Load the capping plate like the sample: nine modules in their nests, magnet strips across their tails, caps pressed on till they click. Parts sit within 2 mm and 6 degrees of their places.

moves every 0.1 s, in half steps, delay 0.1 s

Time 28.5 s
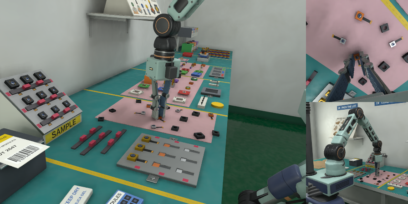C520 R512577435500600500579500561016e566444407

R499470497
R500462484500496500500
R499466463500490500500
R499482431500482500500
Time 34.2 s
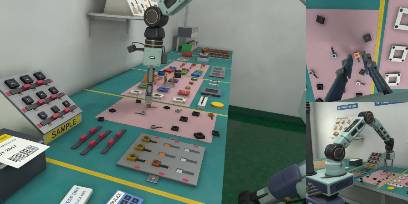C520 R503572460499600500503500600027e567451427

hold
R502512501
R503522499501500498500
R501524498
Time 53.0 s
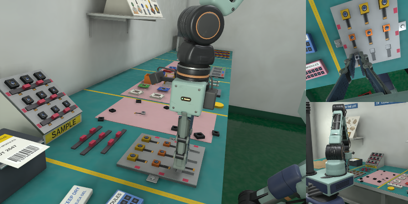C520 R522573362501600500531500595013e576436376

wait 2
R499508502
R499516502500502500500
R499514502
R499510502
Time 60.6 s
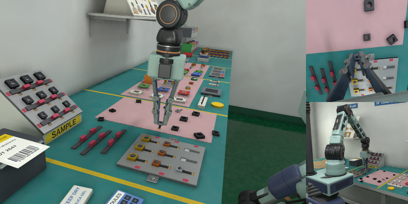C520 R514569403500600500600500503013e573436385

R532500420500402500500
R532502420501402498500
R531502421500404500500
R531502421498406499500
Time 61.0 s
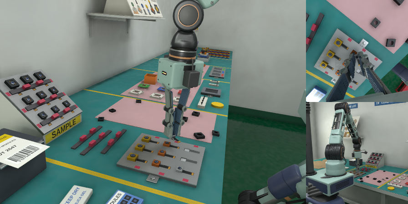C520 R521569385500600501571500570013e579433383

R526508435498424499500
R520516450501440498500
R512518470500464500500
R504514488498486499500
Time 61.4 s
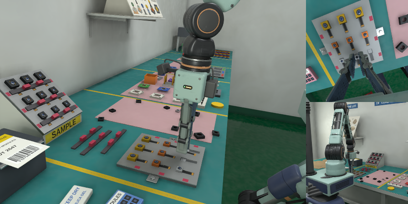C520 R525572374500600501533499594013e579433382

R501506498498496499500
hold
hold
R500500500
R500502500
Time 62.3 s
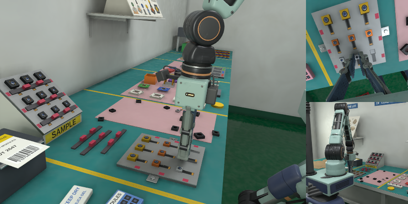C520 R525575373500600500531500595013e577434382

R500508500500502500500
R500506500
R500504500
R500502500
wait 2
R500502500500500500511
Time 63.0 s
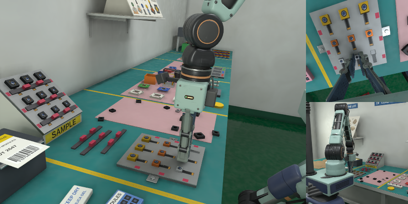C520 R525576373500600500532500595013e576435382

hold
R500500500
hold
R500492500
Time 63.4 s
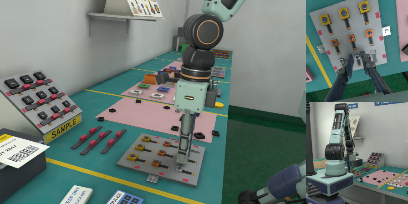C520 R525576373500600500532500595024e576435382

R500478500
R502468508500496500500
R501464523500490500500
R503474549500478500500
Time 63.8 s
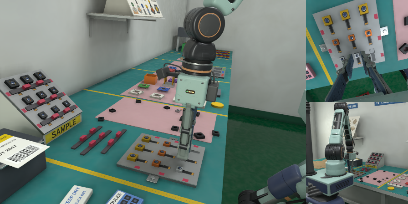C520 R526571375500600500530500595024e580431384

R505488580500464500500
R506498608502452501500
R506500619502446501500
R507500626502444501500
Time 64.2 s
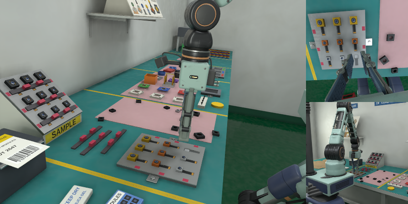C520 R527569393500600500501500600024e582430396

R508500625500444500500
R508500625503442499500
R508500625503444499500
R507500626503444499500
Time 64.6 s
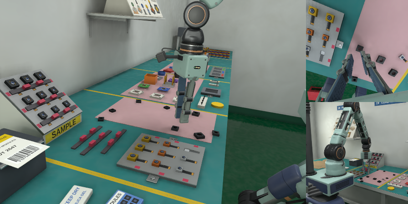C520 R529568421500600500459500591024e584431411

R508502625502444501500
R507506613502448501500e504518559
R506514594502458501500
R503516558502472501500
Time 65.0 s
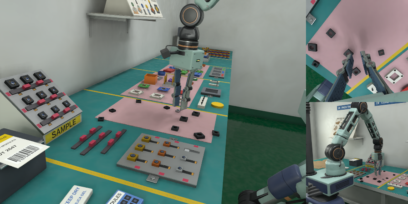C520 R530569446500600499427500569024e585435425

R502514530502484501500
R501510512
hold
hold
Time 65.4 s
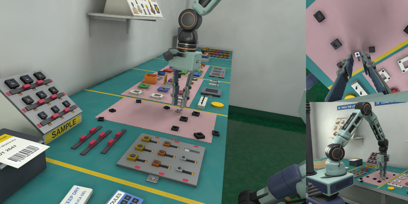C520 R531572452500600500421500561024e585437428

hold
R501510498
R499522497
R499524497
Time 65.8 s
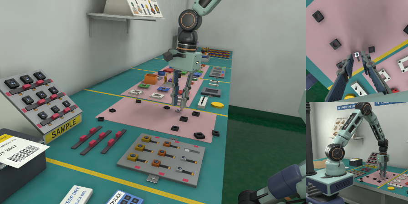C520 R531574452499600500421500561024e584438429

R498518499
R500510500
hold
hold
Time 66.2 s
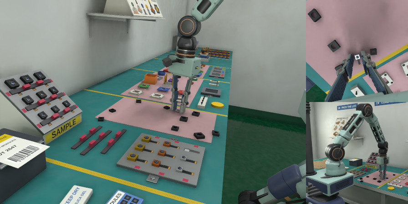C520 R531577452500600500421500561024e582439429

hold
R500500500501500498485
hold
hold
hold
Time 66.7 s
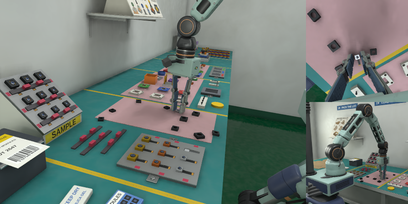C520 R531577452500600500421500561014e582439429

hold
hold
R500500500500500500495
hold
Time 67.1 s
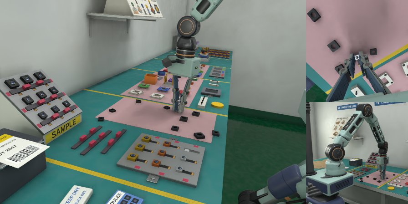C520 R531577452500600500421500561013e582439429

hold
R500484500
R501470498
R501464485500508500500
R499466463500518500500
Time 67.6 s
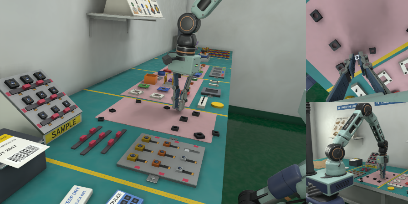C520 R531573452500600501421500562013e584436427

R499480431498534499500
R498494403498550499500
R497500383498562499500
R498500369498566499500
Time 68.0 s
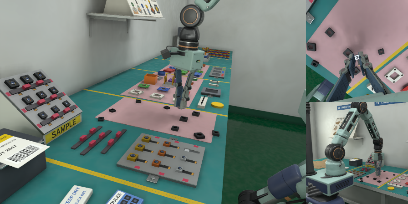C520 R530569435500600500443500582013e584432414

R498500369498568499500
R498500369497570501500
R499502372497568501500
R498504376498566499500
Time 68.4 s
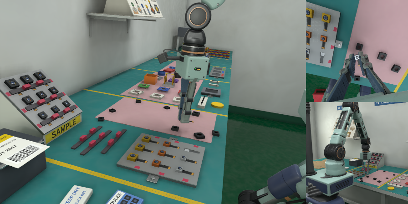C520 R530569407500600500491500600013e583429398

R497510396498556499500
R498516419498544499500
R499516452497526501500
R501514478499512502500
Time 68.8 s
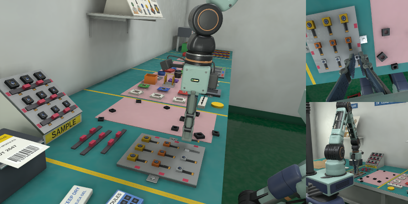C520 R529572386500600500528500596013e581431387

hold
R500502500
hold
hold
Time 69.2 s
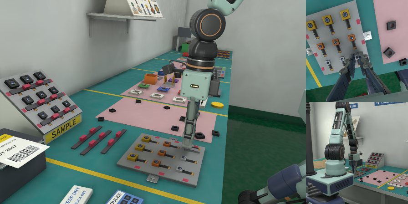C520 R529573385500600500531500595013e580431387

R498508499
R500514500
R500514500
R500510500
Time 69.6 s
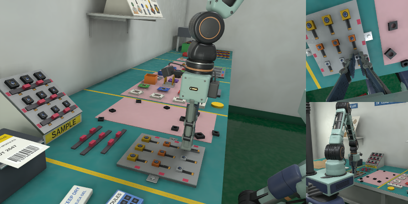C520 R529575385500600500531500595013e579432387

R500510500
R500508500
R500504500
R500502500
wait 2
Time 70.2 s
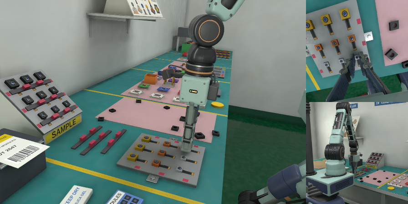C520 R529576385500600500531500595013e578433387

R500500500500500500510
hold
hold
hold
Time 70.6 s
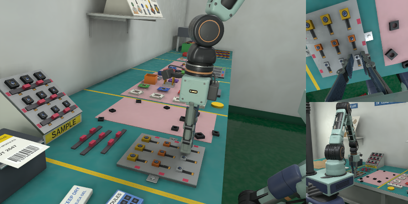C520 R529576385500600500531500595023e578433387

R500494500
R500482500
R500474500
R502472501
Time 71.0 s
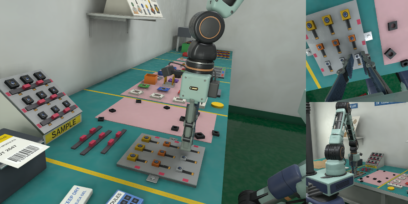C520 R529573385500600500531500595023e580431387

R500480500
R500492500
hold
R500500500
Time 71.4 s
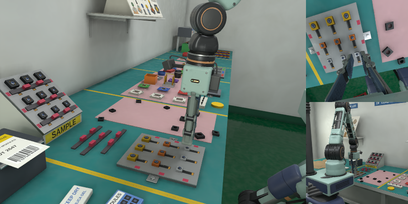C520 R529570385500600500531500595023e582430387

hold
R493498501500500500540
R478496502500500500540
R455494508500500500540
R427492513500500500540
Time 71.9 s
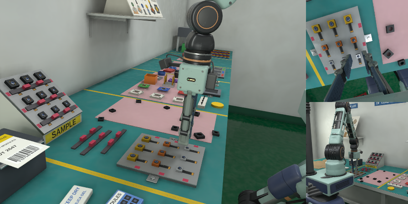C520 R524569385500600500531500595045e580431387

R402494518500498500533
R390498518
R386502518500498500500
R385502520
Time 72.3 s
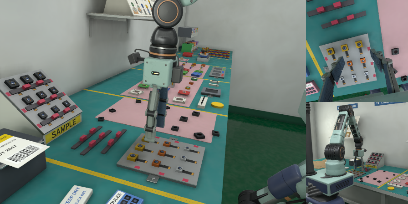C520 R501568389501600500530500596078e567441389

R397508517
R415514513499498502500
R443518508
R470516504
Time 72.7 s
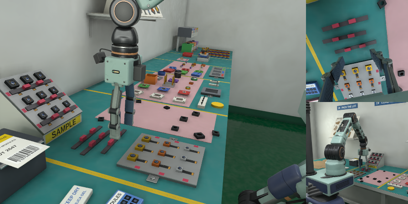C520 R483571392501600500529500596078e556453391

R487510502
hold
hold
R502500501
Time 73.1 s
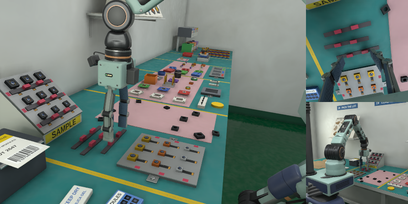C520 R482573393501600500529500596078e555455391

hold
R500504500
R497512501
R497520501
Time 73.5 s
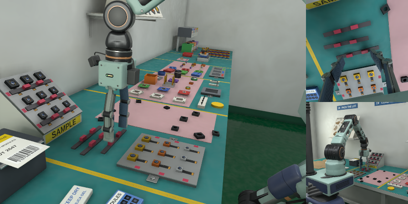C520 R482574393500600500529500596078e555455391

R499520502
R502514501
R500508500
R500502500
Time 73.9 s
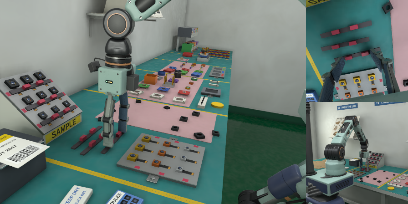C520 R481577393500600500529500596078e553457391

hold
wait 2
R500500500500500500489
hold
hold
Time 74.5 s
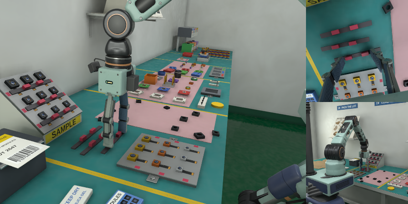C520 R482577393500600500529500596075e554457391

hold
hold
hold
R500484500
R501468498
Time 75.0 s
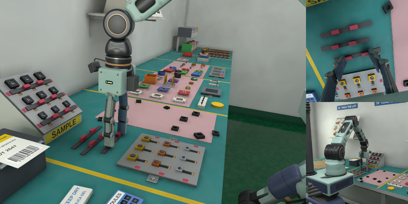C520 R482577393501600500529500596068e554456391

R512460495
R526464489
R550476479
R571492470
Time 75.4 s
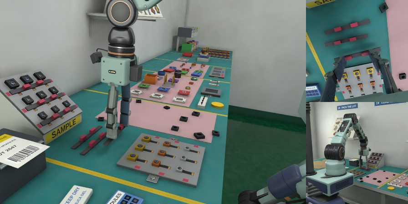C520 R485569391500600500529500596068e560448390

R586500462500502500500
R593500459497502501500
R595500458
R596500461498502499500
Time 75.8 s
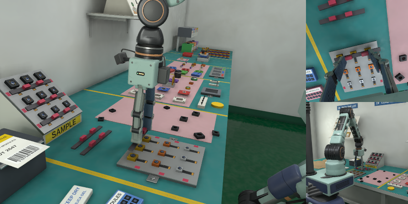C520 R504568383499600499529502596068e571438387

R595500458
R592502461
R580510466498502499500
R559514475
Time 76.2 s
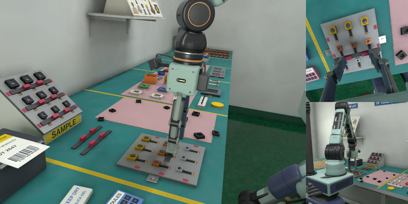C520 R525569374498600498530502595068e582431383

R535514485
R515510492499500497500
R504506497
hold
